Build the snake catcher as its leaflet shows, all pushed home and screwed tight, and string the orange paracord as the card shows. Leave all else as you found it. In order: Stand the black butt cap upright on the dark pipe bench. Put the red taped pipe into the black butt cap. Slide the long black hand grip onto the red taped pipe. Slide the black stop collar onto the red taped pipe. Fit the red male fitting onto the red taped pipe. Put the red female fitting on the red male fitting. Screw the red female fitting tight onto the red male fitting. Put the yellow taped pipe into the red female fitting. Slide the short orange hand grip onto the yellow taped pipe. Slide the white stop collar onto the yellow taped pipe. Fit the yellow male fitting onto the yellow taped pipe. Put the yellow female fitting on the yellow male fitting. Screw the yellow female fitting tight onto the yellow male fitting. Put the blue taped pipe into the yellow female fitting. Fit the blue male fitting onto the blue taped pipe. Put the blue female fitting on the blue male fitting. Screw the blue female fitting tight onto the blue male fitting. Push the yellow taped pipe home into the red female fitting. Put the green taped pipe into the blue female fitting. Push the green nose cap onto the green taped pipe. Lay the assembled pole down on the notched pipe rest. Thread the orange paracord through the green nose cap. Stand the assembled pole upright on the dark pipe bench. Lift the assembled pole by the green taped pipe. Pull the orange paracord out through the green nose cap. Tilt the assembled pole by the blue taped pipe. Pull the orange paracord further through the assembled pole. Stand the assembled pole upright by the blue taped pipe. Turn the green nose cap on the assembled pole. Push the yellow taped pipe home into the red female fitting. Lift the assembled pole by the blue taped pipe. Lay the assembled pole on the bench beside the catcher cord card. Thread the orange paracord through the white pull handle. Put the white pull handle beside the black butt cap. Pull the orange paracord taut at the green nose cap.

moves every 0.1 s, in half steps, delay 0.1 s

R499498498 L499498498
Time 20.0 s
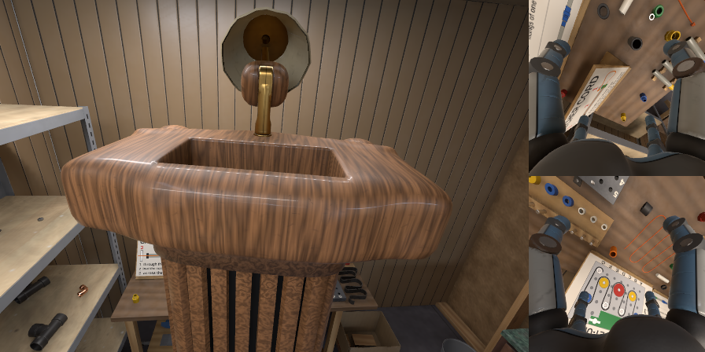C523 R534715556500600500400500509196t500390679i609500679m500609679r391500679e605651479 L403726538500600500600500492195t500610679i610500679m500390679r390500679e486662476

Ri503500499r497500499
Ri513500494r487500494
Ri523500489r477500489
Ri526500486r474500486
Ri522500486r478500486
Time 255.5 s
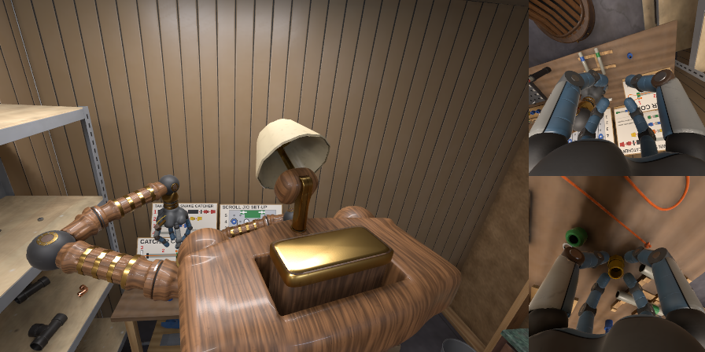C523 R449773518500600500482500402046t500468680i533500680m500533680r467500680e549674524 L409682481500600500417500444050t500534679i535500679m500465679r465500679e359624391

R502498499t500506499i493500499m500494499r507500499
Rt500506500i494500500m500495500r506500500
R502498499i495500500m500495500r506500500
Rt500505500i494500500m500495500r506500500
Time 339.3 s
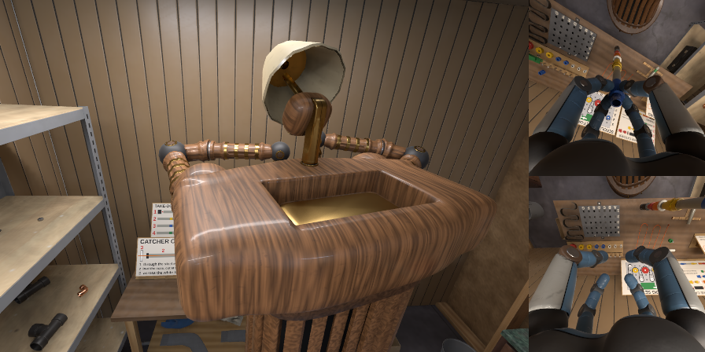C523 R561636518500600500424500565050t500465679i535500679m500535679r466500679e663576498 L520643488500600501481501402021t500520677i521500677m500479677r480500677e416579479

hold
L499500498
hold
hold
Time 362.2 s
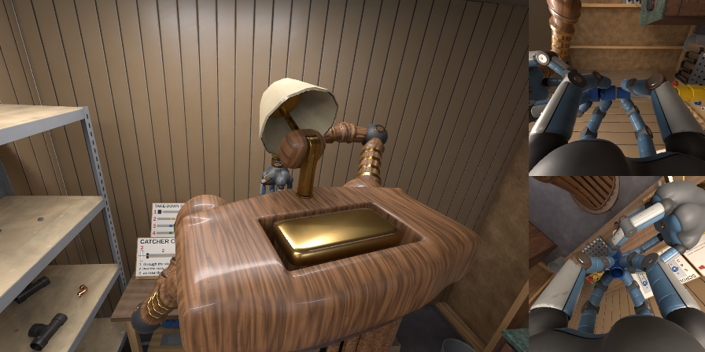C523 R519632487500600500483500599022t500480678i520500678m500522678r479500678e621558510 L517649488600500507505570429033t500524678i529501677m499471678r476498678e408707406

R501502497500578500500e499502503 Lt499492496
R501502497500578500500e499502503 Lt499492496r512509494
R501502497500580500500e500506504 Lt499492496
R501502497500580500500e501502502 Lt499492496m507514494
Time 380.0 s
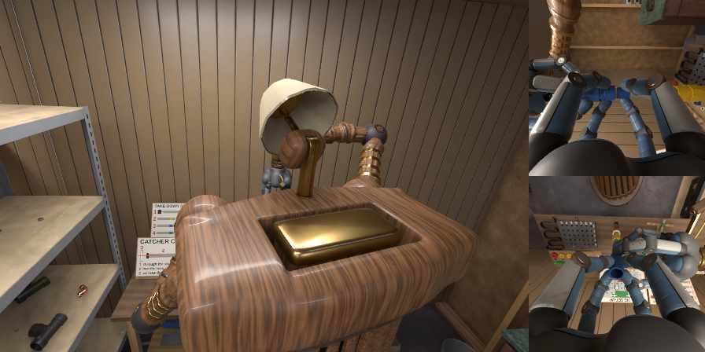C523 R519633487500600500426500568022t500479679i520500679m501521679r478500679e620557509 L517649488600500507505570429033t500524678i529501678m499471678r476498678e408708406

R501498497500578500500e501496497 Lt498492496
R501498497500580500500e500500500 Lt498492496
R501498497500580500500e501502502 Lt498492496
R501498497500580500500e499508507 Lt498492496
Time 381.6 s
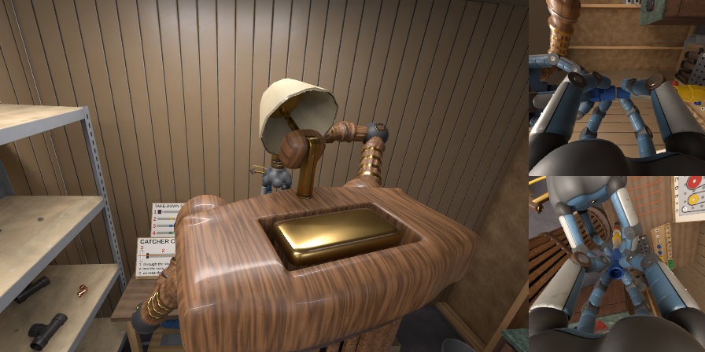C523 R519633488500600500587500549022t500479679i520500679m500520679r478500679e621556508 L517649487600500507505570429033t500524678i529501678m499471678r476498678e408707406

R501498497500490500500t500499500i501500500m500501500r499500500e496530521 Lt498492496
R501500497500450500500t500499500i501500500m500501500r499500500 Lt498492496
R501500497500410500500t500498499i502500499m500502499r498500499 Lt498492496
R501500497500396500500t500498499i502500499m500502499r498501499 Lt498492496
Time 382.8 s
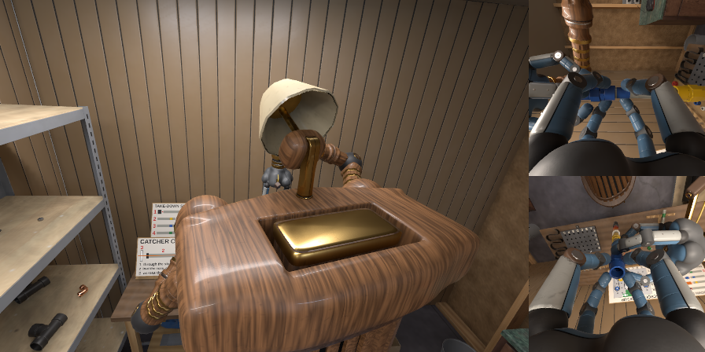C523 R519633488499600500426499568038t500471679i529500679m500529679r471500679e609596529 L517649487600500507505570429033t500524678i529501678m499471678r476498678e407708406

R500500496501400497500 Lt498492496
R498500496502402499500e461554511 Lt498492496
R500500496502406499500e478530505 Lt498492496
R501498497502408499500e489508500 Lt498492496
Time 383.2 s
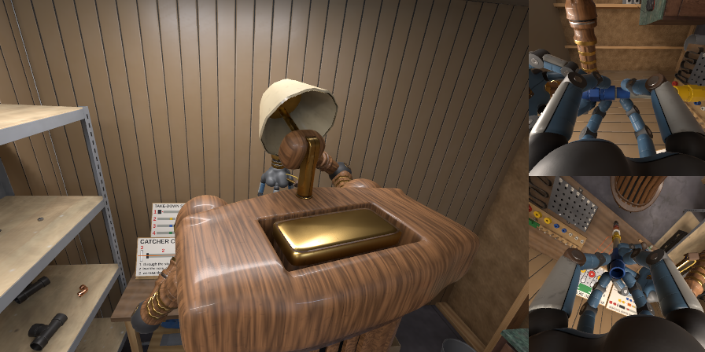C523 R519633488499600500400499498038t500471679i529500679m500529679r472500679e600610533 L517649487600500507505570429033t500524678i529501678m499471678r476498678e407708406

R501498497502408499500e498502501 Lt498492496
R501500497500408500500e502500499 Lt498492496
R501500497500408500500e504502500 Lt498492496
R503500497502408499500e500502500 Lt498492496
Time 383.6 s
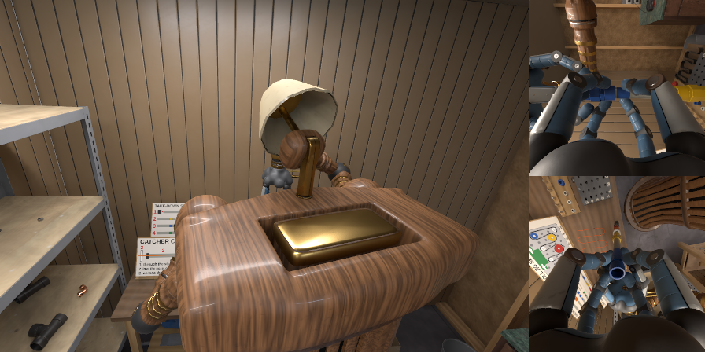C523 R519633488500600500426499433038t500471679i529500679m500529679r472500679e599611533 L517649487600500507505570429033t500524678i529501678m499471678r476498678e408708406

R503498497502408499500e500500500 Lt498492496
R501498497500406500500e500504500 Lt498492496
R499498498500408500500e500502500 Lt498492496
R501500497501408502500e502504499 Lt498492496
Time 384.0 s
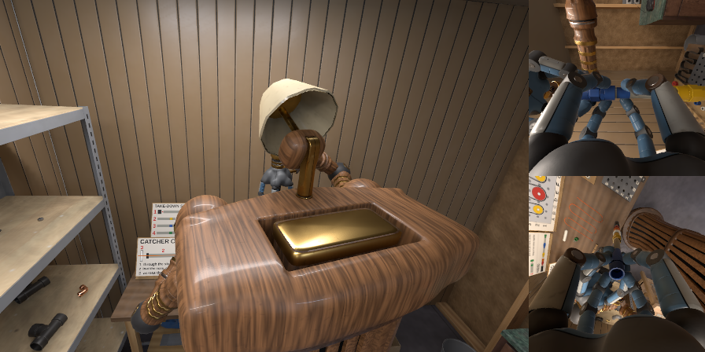C523 R519633488500600500489500401038t500471679i529500679m500529679r472500679e599611533 L517649487600500507505570429033t500524678i529501678m499471678r476498678e408708406

R501500497501422502500e502504499 Lt498492496
R503498497500460500500 Lt498492496
R503498497500490500500 Lt498492496
Lt498492496
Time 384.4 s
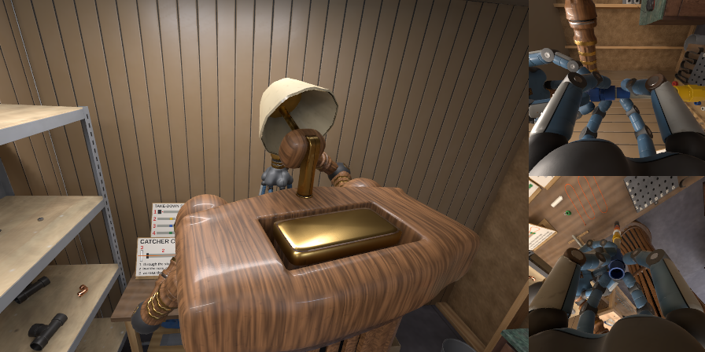C523 R519633488500600500534500406038t500471679i529500679m500529679r472500679e599611533 L517649487600500507505570429033t500524678i529501678m499471678r476498678e408707405

Lt498492496
Rt500504500i495500500m500496500r505500500 Lt498492496
Rm500495500e510490498 Lt498492496
Rt500504500i494500500r505500500e514482496 Lt498492496
R501498497t500504500i494500500m500495500r506500500 Lt498492496
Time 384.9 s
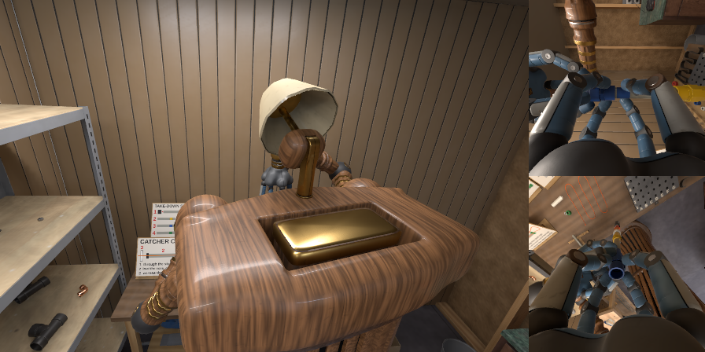C523 R519633488500600500533500406032t500475679i525500679m500526679r475500679e600610533 L517649487600500507505570429033t500524678i529501678m499471678r476498678e408707406

Rt500504500i494500500m500495500r506500500 Lt498492496
Rt500504500i494500499m500495500r501500499 Lt498492496
Rt500501500i496500498m500498499r504500498 Lt498492496
Rt500506497i489500494m500490495r512500494 Lt498492496
Rt500510494i483500491m500485491r519500491 Lt498492496
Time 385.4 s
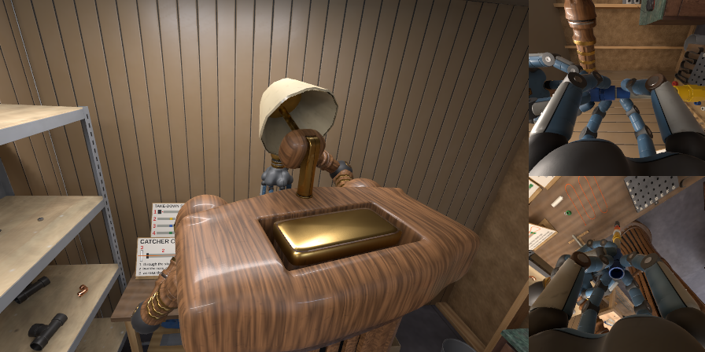C523 R519633488500600500533500406025t500478679i521500680m500522679r477500679e601608533 L517649487600500507505570429033t500524678i529501678m499471678r476498678e408707406

Ri484500491r518500491 Lt498492496
Re504496498 Lt498492496
Rt500508496r516500492e514484496 Lt498492496
Lt498492496
Lt498492496
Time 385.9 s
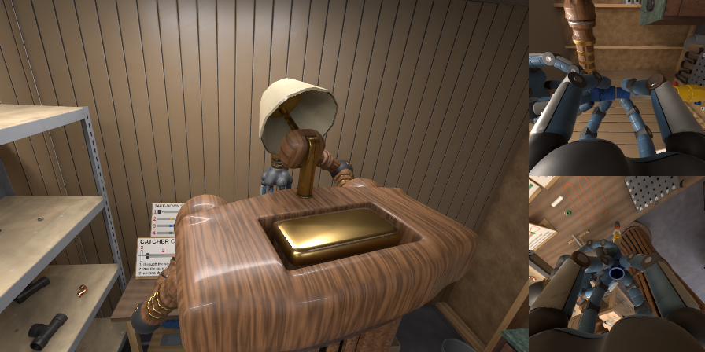C523 R519633488500600500533500406023t500479678i521500679m500521678r478500679e602606532 L517649487600500507505570429033t500524678i529501678m499471678r476498678e408708406

Lt498492496
Lt498492496
Lt498492496
R501498497500516500500e509486496 Lt498492496
R501500497500554500500 Lt498492496
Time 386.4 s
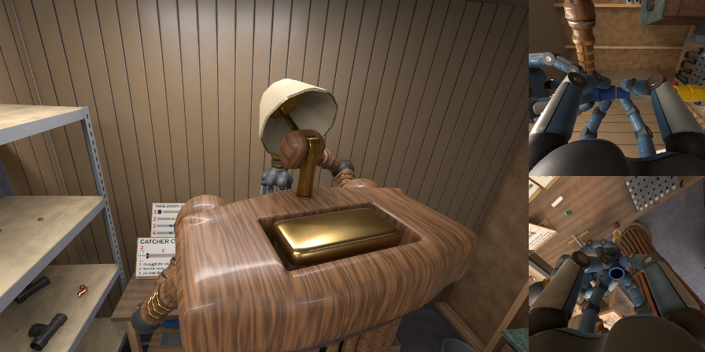C523 R519633488500600500533500406023t500479678i521500679m500521678r478500679e602606532 L517649487600500507505570429033t500524678i529501678m499471678r476498678e408708406

R503500497500586500500 Lt498492496
R503498497500598500500t500510494i483501490m499485492r518499490e538438481 Lt498492496m508515493
R501498497500600500500t500511494i481501489m499483491r520499489 Lt498492496
R501498497500598500500t500513493i479501488m499481490r522499488e533436476 Lt498492496
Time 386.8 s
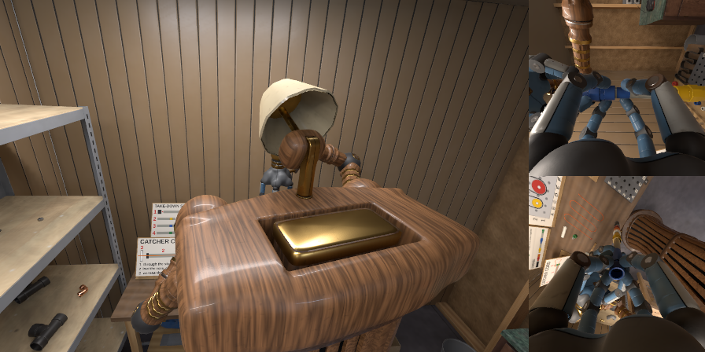C523 R519633488500600500477500403023t500479678i521500679m500521678r479500679e609594529 L517649487600500507505570429033t500524678i529501678m499471678r476498678e408708406

R499498498500598500500m500481489 Lt498492496
R499498498498598501500e528436470 Lt498492496
R501498497499598503500 Lt498492496
R501498497501600502500e526436464 Lt498492496
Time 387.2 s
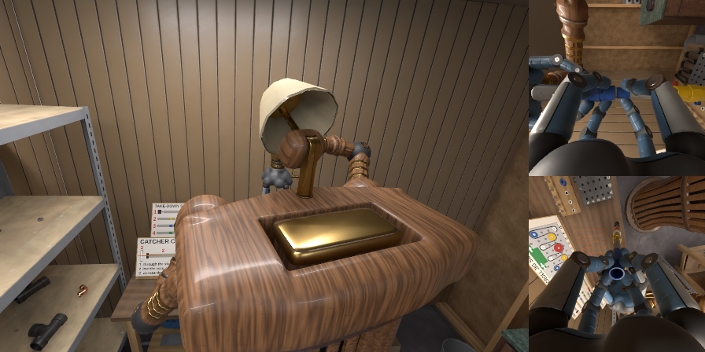C523 R519634488500600500411500454023t500479678i521500679m500521678r479500679e617575521 L517649488600499507505570429033t500524678i529501678m499471678r476498678e408707406

R501498497500600500500 Lt498492496
R501498497498598501500e518432457 Lt498492496
R499498498499582503500 Lt498492496
R501498497501544502500 Lt498492496
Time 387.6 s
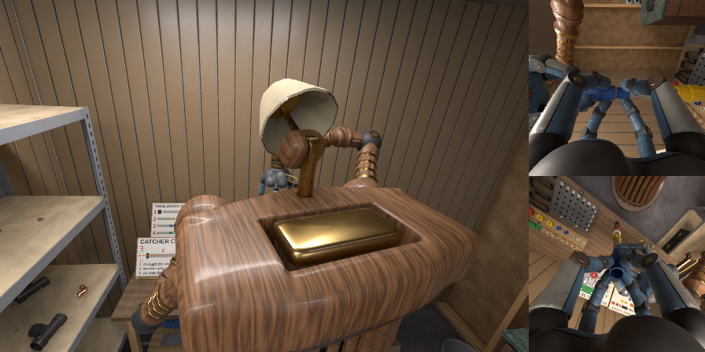C523 R519634488500600500402500519023t500479678i521500679m500521678r479500679e619563514 L517649487600500507505570429033t500524678i529501678m499471678r476498678e408708406

Lt498492496
Lt498492496
Lt498492496
Lt498492496
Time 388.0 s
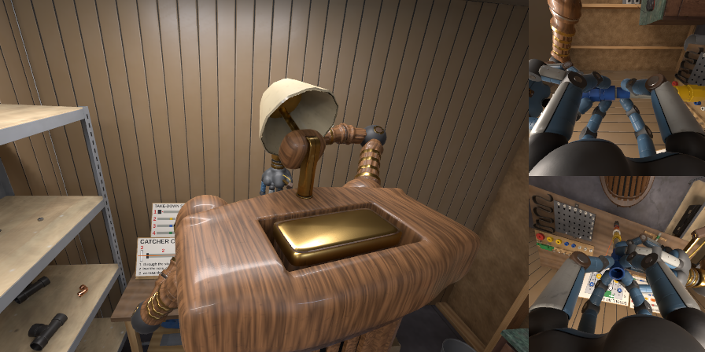C523 R519634488500600500407500538023t500479678i521500679m500521678r479500679e620559511 L517649488600500507505570429033t500524678i529501678m499471678r476498678e408707406

Rt500517490i472500483m499474484r529500482 Lt498487493i485492493m507522488r519510490
Rt500523485i464500475m499467477r536500475 Lt498479488i473493485m507532480r530510481
Rm499466477r537500475 Lt498477486i471493483m507535478r532510479
Lt498477486r532511479
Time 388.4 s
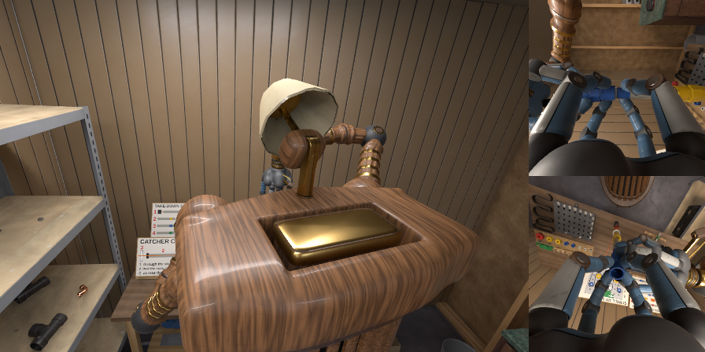C523 R519634487500600500407499537022t500480677i520500679m500521678r479500679e620559511 L517649487600500507505570429031t500523677i527501677m498472677r478497677e408707406

Ri464500475 Lt498478486i473492484m508534478
Lt498478487
Lt498478487i473491484m510533479r532512479
Lt498478487r532513479
Lt498478487
R501498497500506500500e498510505 Lt498478487r531514478
R501498497500520500500e496528519 Lt498478487
R501498497500532500500e490544531 Lt498478487
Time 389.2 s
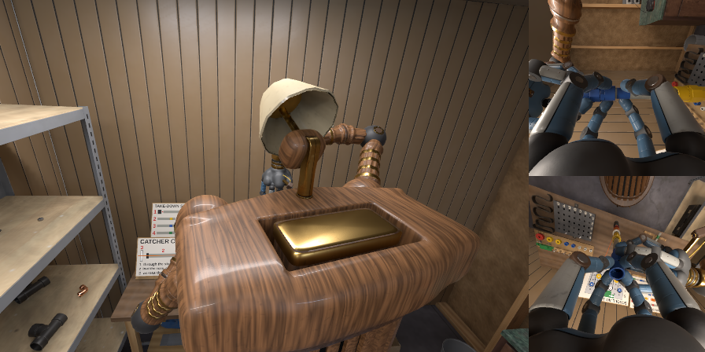C523 R519634487499600500409499541022t500480677i520500679m500521678r479500679e620562513 L517649487600500507505570429030t500523677i527501677m497473677r478497677e407707406

R502498499500536500500e488550532 Lt498478487i473490484m511533479r532515478
R501498497500536500500e486554533 Lt497478487
R501498497500538500500e484550529 Lt497478486
R501498497499538498500 Lt497478486r531516478
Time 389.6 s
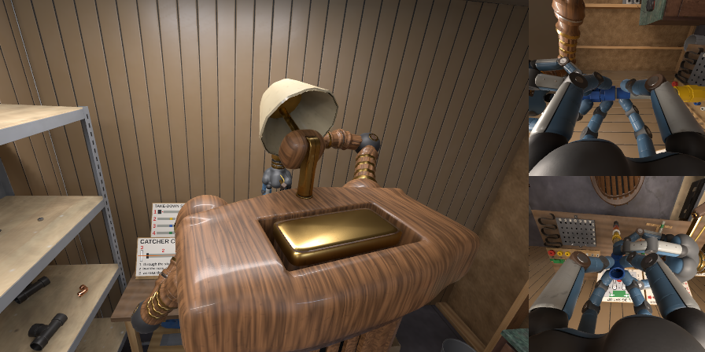C523 R519634488499600500421499561022t500480677i520500679m500521678r479500679e618570518 L517649488600500507505570429030t500523677i527501677m497473677r478497677e407707406

R500498496499536498500e494510507 Lt497478486m512533478
R500498496500536500500e492524512 Lt497478487
R499498498500536500500 Lt497478487i473489484r531517478
R500498500500536500500 Lt497478487
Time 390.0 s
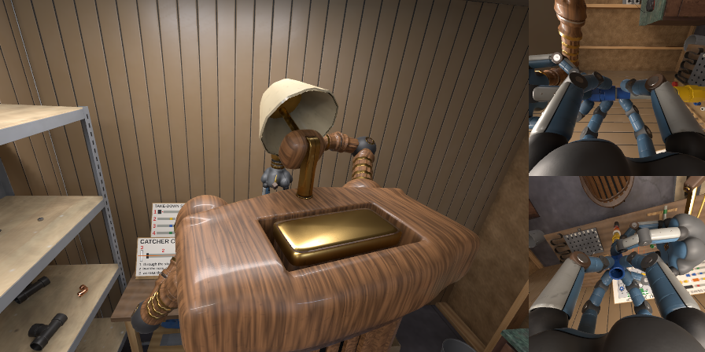C523 R519634487500600500442500581022t500480677i520500679m500521678r480500679e617575520 L517649487600500507505570429030t500523677i527502677m497473677r478497677e407708406

R501498497500536500500e503502501 Lt497478487
R501498497500536500500e495524513 Lt497478487m513533479
R501498497500536500500 Lt497478487r532518478
R499498498501536502500 Lt497478486
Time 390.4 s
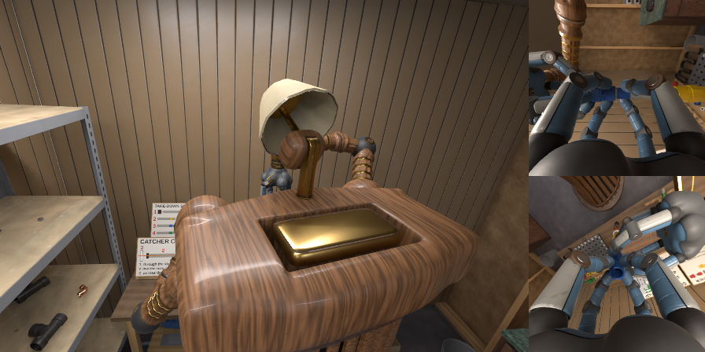C523 R519634487500600500467500594022t500480677i520499679m501521678r480501679e616575521 L517649487600500507505570429030t500523677i527501677m497473677r478497677e407707406

R501498497501536502500e502502499 Lt497478486
R501498497500536500500i463503475m497466477r536497475e496520511 Lt497478486i473488484r532519477
R500498500500536500500 Lt497478486
R500498500500536500500i465506475m494466477r534494476 Lt497478487m514533478
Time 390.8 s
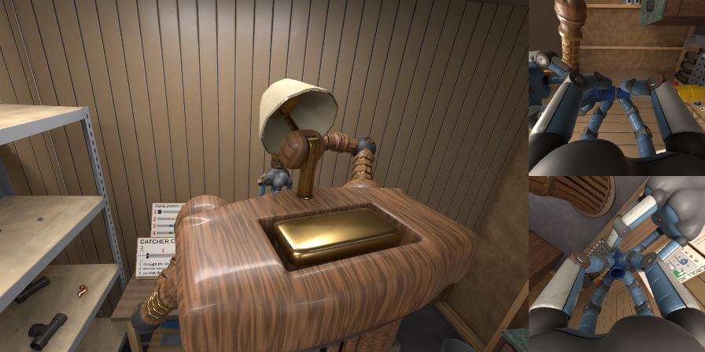C523 R519634487500600500494500600021t500480677i519497678m503521678r481503678e616575520 L517649487600500507505570429030t500523677i527501677m497473677r478498677e407707406

R501498497500538500500e503502501 Lt497478487
R500498496501532502500e495528513 Lt497478487r532520477
R501498497501516502500i465508475m493466477r534493476 Lt496478487i474488485
R500498500500506500500 Lt496478487
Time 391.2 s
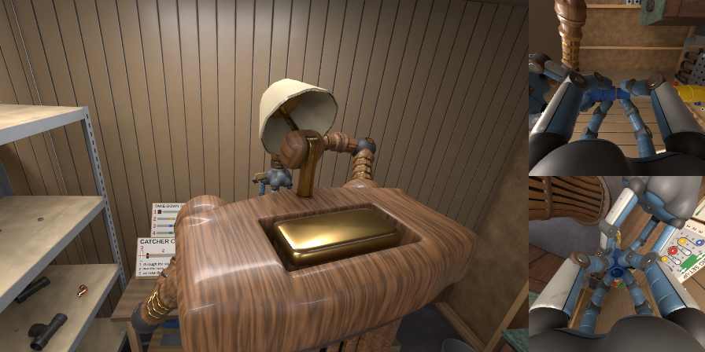C523 R519634488500600500520500598021t500480677i519497679m503520678r481503678e616575521 L517649487600500506505570429030t500522677i527501676m497473677r478498677e407707406

Rm492466477r534492476 Lt496478487i474487485m515533478
Lt496478487
R500498496501506502500i465509475r534491476 Lt496478487
R501498497500518500500 Lt496478487
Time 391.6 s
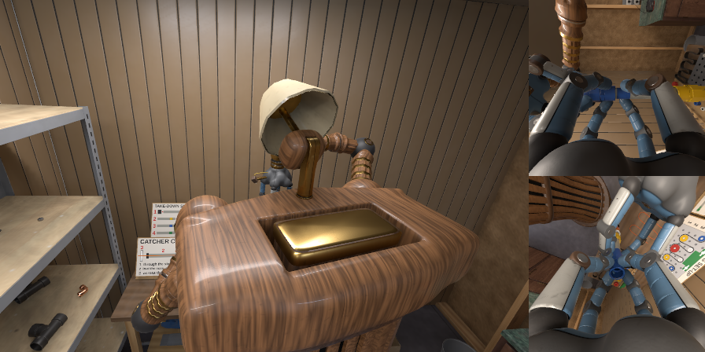C523 R519634488500600500523500597021t500480677i519497679m502520678r481503678e616575521 L517649488600500506505570429030t500523677i527501676m497473677r478498677e407707406

R501498497500522500500 Lt496478487
R501498497500514500500i465510475m492466477r534490476 Lt496478487
Lt496478486
Lt496478486m516533477
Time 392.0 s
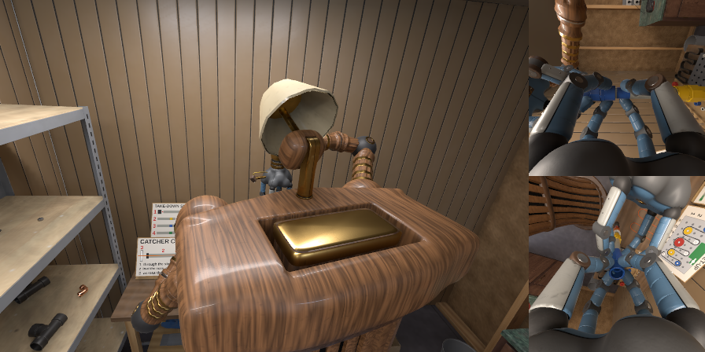C523 R519634488500600500533500594021t500480677i519498678m502521678r481502679e617573520 L517649487600500506505570429030t500522677i526501676m497473677r478498677e407707406

R499498498501502502500t501523486i466510476r535490475 Lt496478487
L501498497500500500500t496479487
Lt496479487i475487486
Lt496479487m517533477r533520476
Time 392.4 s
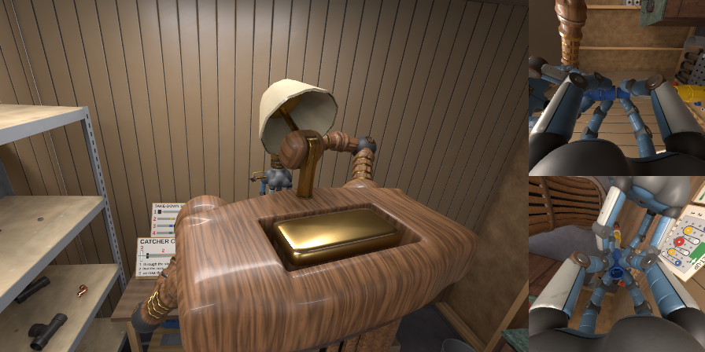C523 R519634488500600500533500594022t500480678i519499678m501521678r480501679e617573520 L517649487600499506504570429029t500522677i526501676m497473677r477498677e407707407

Lt496479487i475486486
L501498497500500500500t495479487
Lt495479487
Lt495479487i476486486
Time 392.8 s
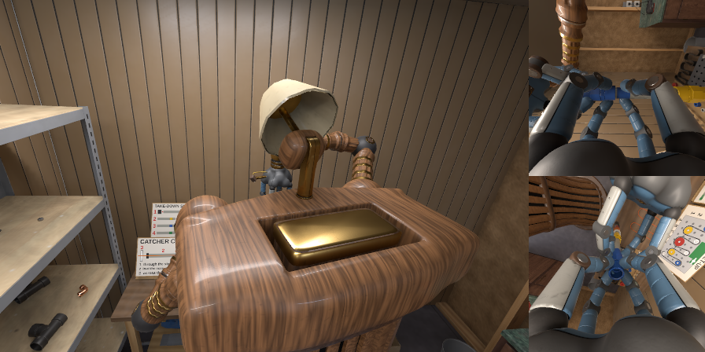C523 R519634488500600500533500594022t500479678i519502678m500520678r480501679e617573520 L517649487600499505504570429029t500522677i526501676m497473677r477498677e407707407

Rt501523485i467504476m493466477r536491474 Lt495479487
Lt497483490i479491489m513529481r528515481
R501502497 L501500497501496502500t499493497i492496497m504511495r511505494
R501504497t501523485i467502477r536493474 L501502497503494501500t500501500i500500501m500499500r499500500
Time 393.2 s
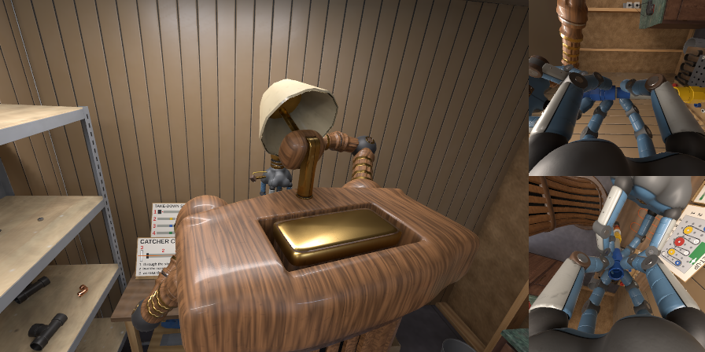C523 R519634488500600500533500594022t500479678i518504678m499520678r480499679e617573520 L517649487600499504504570429029t500522677i526501676m497473677r477498677e407707407

Lt500501500i501500500
R498504496i468498478m497466477r537496474 Lt500502500i502500500m501499499r499501500
Ri473492482m507467478r537503474 Lt500503500i503499500m501498500r498502500
R499502498t500522486i475489483m511468478r538506473 L501500497t500508501i507499501m501494500r494502500
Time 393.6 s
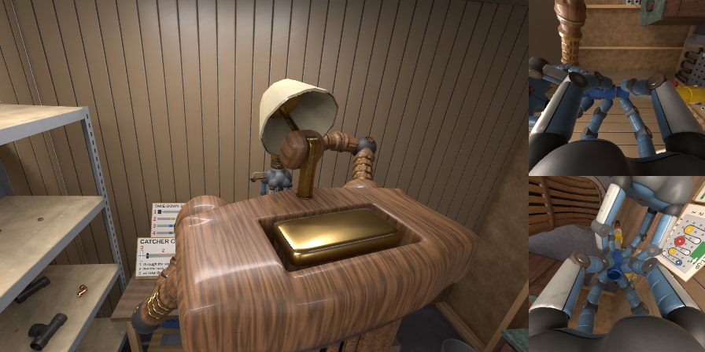C523 R519634488501600500533500594020t500480677i514510676m489520677r478492679e617573520 L517649487600500506505571429032t500523677i527503676m497472677r475496678e408708406

Ri475487483r538508473 L489500496t500515501i515498502m502489501r485503500
Ri475486483m511467478r538509473 L473498494t500515502i517497503
L464498494t500508501i510498502m502495501r491502501
Ri474486482m510467478r539510472 L463498495i501499501
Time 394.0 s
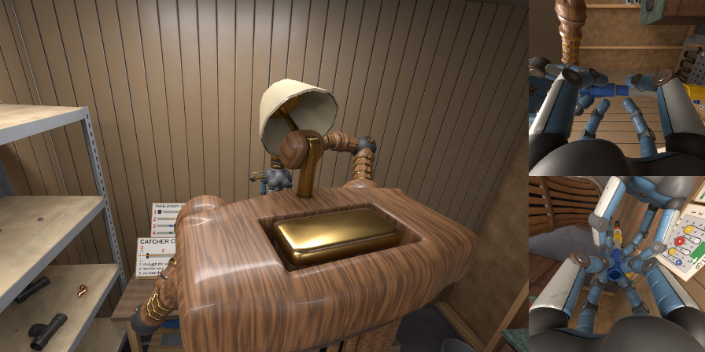C523 R519634488500600500534500594020t500480677i515508676m492520677r479493679e617573520 L514649487600500507505571429055t500537678i539501678m498463678r464499678e407708404

L476498495t500499500i496500500m501500501
Rt499523486i472487481m509467477r539511472 Li496500500
hold
Rt499523486i470490479m504467477r537509473
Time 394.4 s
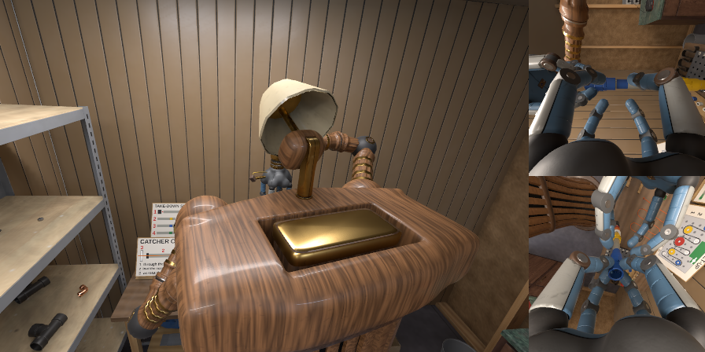C523 R519634488500600500534500594021t500480677i517502678m497520678r480496679e617573520 L508649487600500507505571429058t500539679i540500679m500461679r461500679e407708402

Rt499523485i467494476m500467477
Rt499523485i466499476m494467477r534502475
Rt499523485i466504476m489467477r532497476
Ri466506476m487467477r532495476
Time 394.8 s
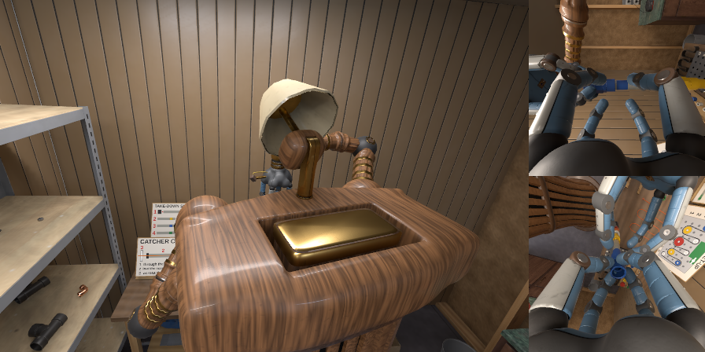C523 R519634488499600500534500594020t500480677i520492679m509520677r484506677e617573520 L509649487600500507505571429058t500539679i539500679m500461679r461500679e406708402

Ri466507476r532494476
R503500497
R503498497i466509476m486466477r532493476
R501494497
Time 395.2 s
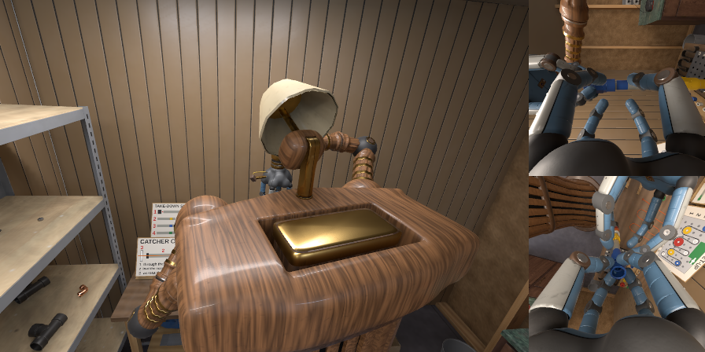C523 R519634488499600500534500594021t500480677i520493679m508520678r484505677e617574520 L509649487600500507505571429058t500539679i539500679m500461679r461500679e406708402

R501492497t500519489i472511481m486472482r527492481
R500492496t500516491i476510484m487476484r524492484
R500490496i476508485m490475484r525495484
Rt500517490i476502485m496473483r529500482
